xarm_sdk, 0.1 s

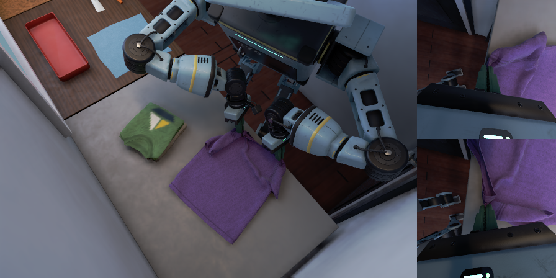R 329 55 806, 18 32 -93, 98 2 20, 3. L 346 225 805, 16 32 -93, 93 -36 4, 2. Base. Camera 847 218 1827, -37 -21 -90, -54 84 2
right.set_servo_cartesian([328.7, 54.8, 805.9, 167.9, -17.9, 94.8])
right.set_gripper_position(23)
left.set_servo_cartesian([345.8, 225.0, 804.9, 177.7, -20.7, 69.5])
left.set_gripper_position(19)
base.move(0.0, 0.0, 0.0)

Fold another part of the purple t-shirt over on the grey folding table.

right.set_servo_cartesian([328.5, 53.9, 805.9, 169.3, -18.8, 89.9])
right.set_gripper_position(20)
left.set_servo_cartesian([339.5, 227.5, 805.0, 176.6, -20.3, 75.9])
left.set_gripper_position(24)
base.move(0.0, 0.2, 0.0)
